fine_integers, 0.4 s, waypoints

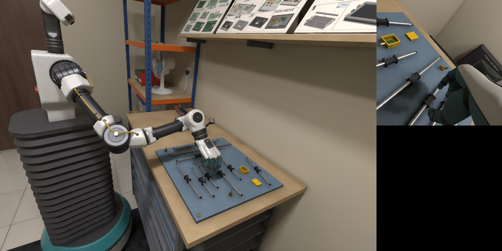R 422 -655 66, 0 -1 -100, 9 -100 1, 27, tips 15 18 124, 15 76 125, 7 43 74, -10 40 66, -22 39 60. Base. Camera -63 -1043 542, 60 68 -42, 78 -62 9
42203,-65452,6566,31332,1419,8,2688,1465,1778,12414,1499,7597,12545,659,4334,7380,-1011,3983,6599,-2161,3859,5979,0,0,0

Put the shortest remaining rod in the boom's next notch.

42087,-65706,3607,31403,1555,-12,2680,1462,1785,12415,1499,7595,12543,660,4334,7390,-1021,4056,6529,-2135,3859,5981,-1,-2,2
